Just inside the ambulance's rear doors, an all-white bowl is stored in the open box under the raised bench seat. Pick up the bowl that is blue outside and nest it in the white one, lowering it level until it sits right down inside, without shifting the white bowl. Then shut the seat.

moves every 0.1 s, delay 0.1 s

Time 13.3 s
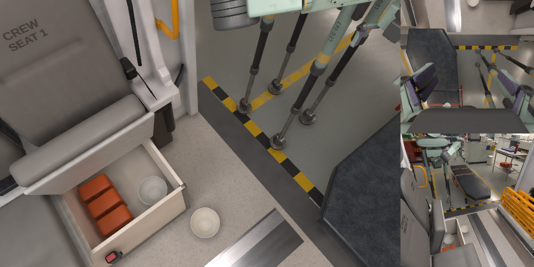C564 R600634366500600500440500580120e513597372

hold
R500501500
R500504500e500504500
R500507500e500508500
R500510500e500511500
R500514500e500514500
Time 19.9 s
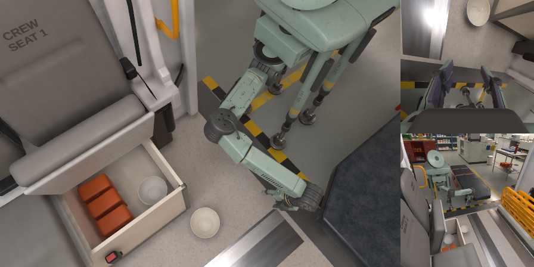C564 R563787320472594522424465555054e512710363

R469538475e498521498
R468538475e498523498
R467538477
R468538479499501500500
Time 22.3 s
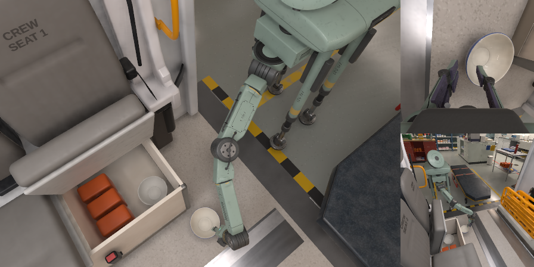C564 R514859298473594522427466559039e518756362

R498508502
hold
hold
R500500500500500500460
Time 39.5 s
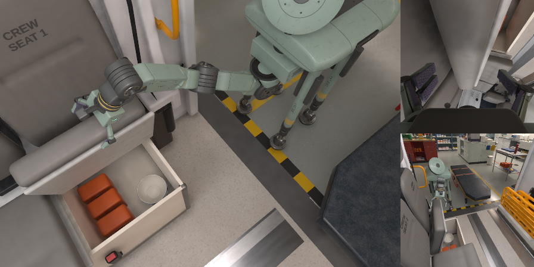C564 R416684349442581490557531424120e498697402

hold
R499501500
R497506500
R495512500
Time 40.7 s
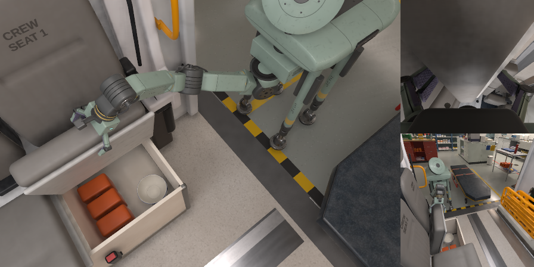C564 R409699349443581489557530424120e485710410

R500500500
hold
R500500500500500500475
hold
hold
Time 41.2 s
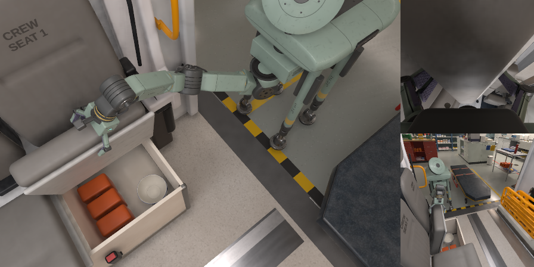C564 R408700349443581489557530424118e484710410

hold
hold
hold
hold
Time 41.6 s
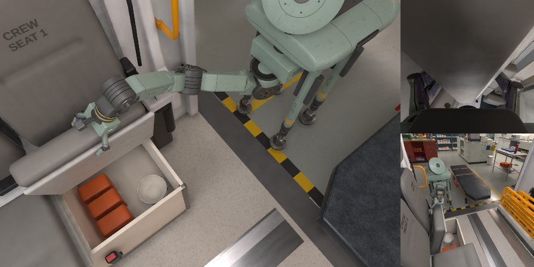C564 R409700349443581488558530424104e484710410

hold
R501502498502501501500
R504503493504501502500
R511506485507501504500
R516509478509501506500
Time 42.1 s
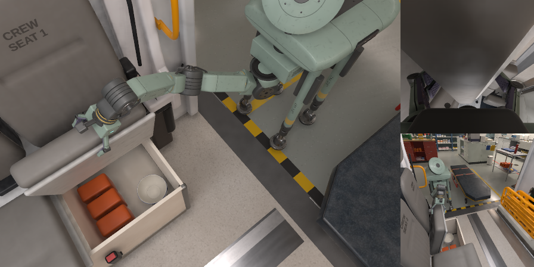C564 R410701347442581491557533425104e485710409

R521513472512501507500
R524518467514501508500
R527523464516502508500
R527526464517503508500
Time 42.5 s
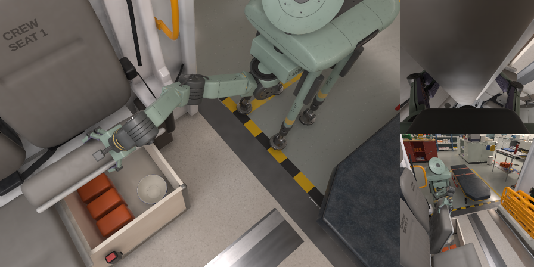C564 R419706335433574506551552432104e486712402

R527530465517503509500
R525532468516502509500e514509472
R524536469516502510500e515510473
R523538471515501510500e515512474
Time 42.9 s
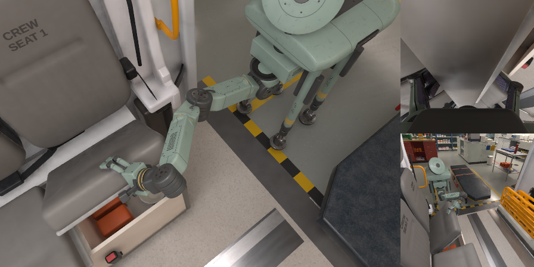C564 R429717322425561524542572445103e493716388

R521541474515501510500e515515474
R519542476515501510500e517515475
R517543479514500510500e516516475
R515544482514500510500e517518477
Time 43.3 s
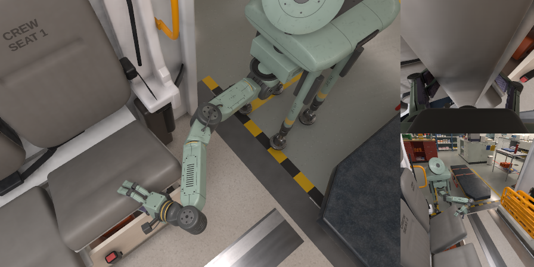C564 R439737309415537538525591467103e500722376

R512541486512500509500e516519479
R509537489511500508500
R507533492509500507500
R505529494508500506500
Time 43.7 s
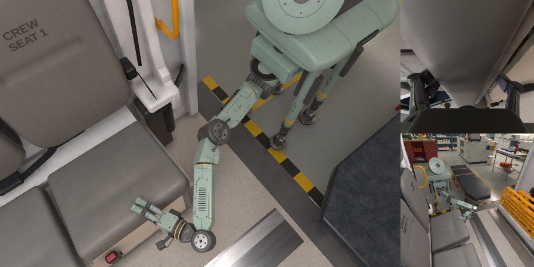C564 R443754303411516543511598486103e507732367

R504524496506501505500
R503519497505500503500
R502513498503500502500
R502509499502500501500
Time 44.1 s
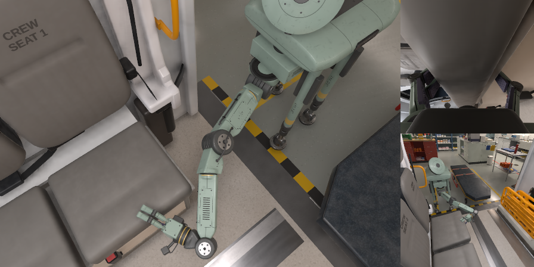C564 R445764301410505544503600496103e511742362

R501507499501500501500
R501505500501500500500
R501505500500500500500
R501505500501500500500
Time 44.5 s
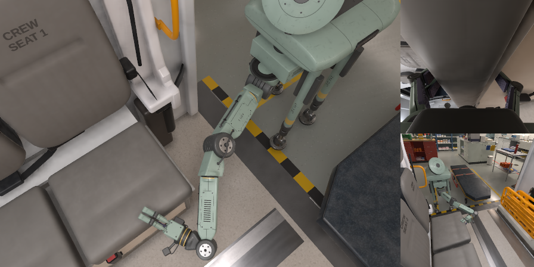C564 R445767301410501544501600499103e512745361

R501505500501500500500
R501504500500500500500
hold
R501501500
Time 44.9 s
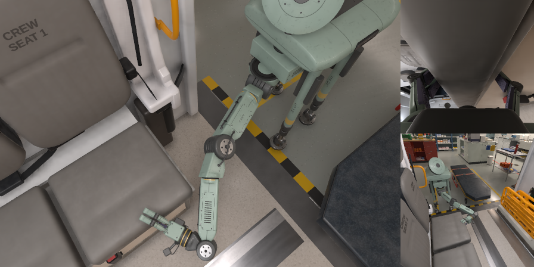C564 R445769301410499544499600501103e513747360

hold
hold
R500500500500500500500
hold
hold
hold
R500500500500500500516
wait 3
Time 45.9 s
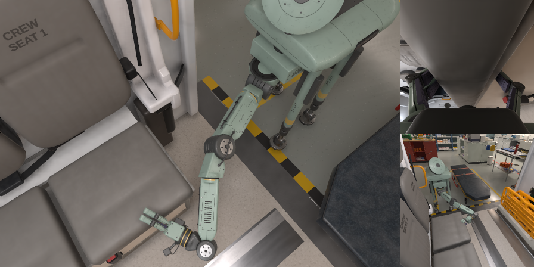C564 R445769301410499544499600501109e513747360

hold
hold
R502500499
R509500496499500499500
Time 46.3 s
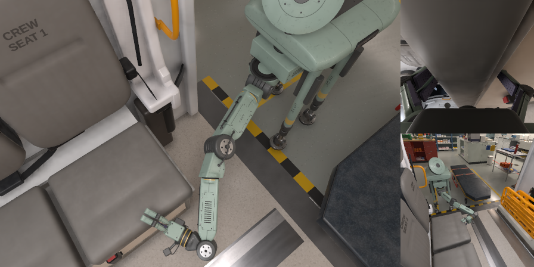C564 R445769301410499544499600501119e513747360

R518500492
R529497487
R536495483499501499500
R539490482497501498500
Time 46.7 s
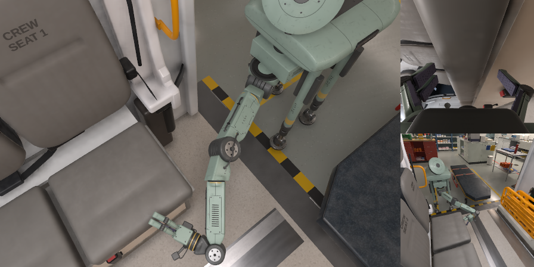C564 R455768296410501544501600500119e517747358

R534489486497500498500e527492488
R526490490
R515494494499500499500
R506498498
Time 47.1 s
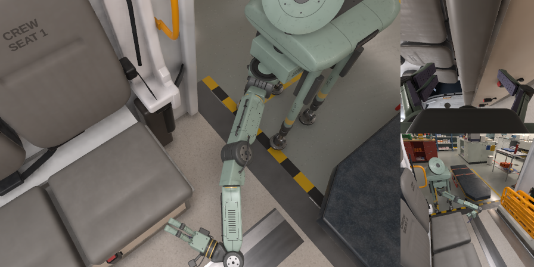C564 R468764291410504544503600497119e529746352

hold
hold
R499501500
hold
hold
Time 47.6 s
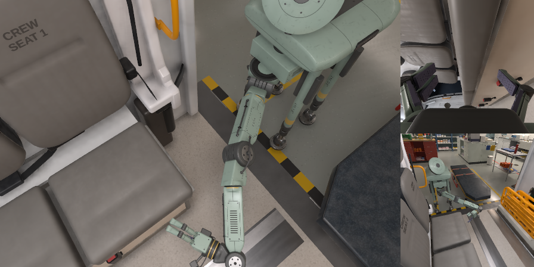C564 R469764290411505545503600496119e530746352

hold
hold
hold
hold
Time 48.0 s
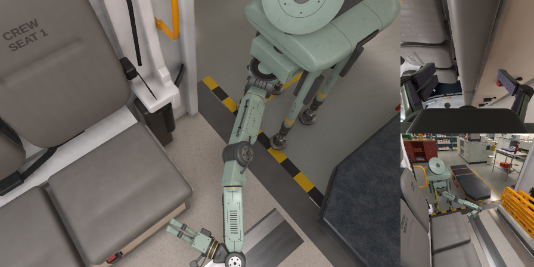C564 R469764290411505545503600496119e530746352

hold
hold
hold
hold
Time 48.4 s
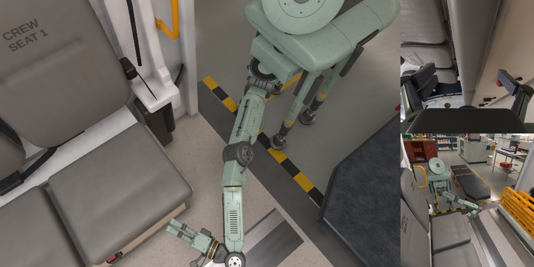C564 R469764290411505545503600496119e530746352

done
